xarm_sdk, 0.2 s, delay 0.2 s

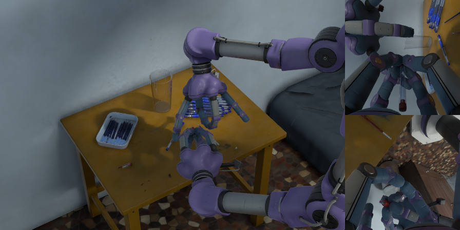R 555 -79 159, -34 33 -88, -73 49 47, 0, tips 0 -9 162, 128 0 172, 0 8 162, -115 0 177. L 572 -13 178, 61 -79 -5, -59 -40 -70, 4, tips 0 11 178, 11 1 179, 0 -12 178, -12 1 178. Camera -64 1067 1420, 41 -61 -68, -85 -53 -3
right.set_servo_cartesian([555.5, -79.2, 158.7, 151.8, 4.4, -126.1])
right.set_gripper_position(0)
right.move_thumb(0.0, -8.9, 162.2)
right.move_index(127.6, 0.0, 172.0)
right.move_middle(-0.4, 7.6, 162.1)
right.move_ring(-115.1, 0.0, 177.4)
left.set_servo_cartesian([572.2, -13.4, 178.5, -94.3, -45.4, -139.6])
left.set_gripper_position(16)
left.move_thumb(0.0, 11.3, 178.5)
left.move_index(10.7, 0.7, 178.6)
left.move_middle(-0.4, -12.0, 177.5)
left.move_ring(-12.5, 0.7, 177.7)

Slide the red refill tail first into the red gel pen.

right.set_servo_cartesian([557.8, -80.3, 153.9, 152.7, 2.6, -130.0])
right.move_thumb(0.0, -12.4, 161.8)
right.move_index(139.3, 0.0, 162.8)
right.move_middle(-0.4, 10.6, 161.7)
right.move_ring(-134.1, 0.0, 166.8)
left.set_servo_cartesian([570.9, -7.5, 180.5, -94.3, -45.4, -139.6])
left.set_gripper_position(0)
left.move_thumb(-3.0, -9.0, 164.9)
left.move_index(-19.5, 1.5, 156.4)
left.move_middle(-0.4, 14.1, 159.4)
left.move_ring(17.8, 1.7, 155.6)
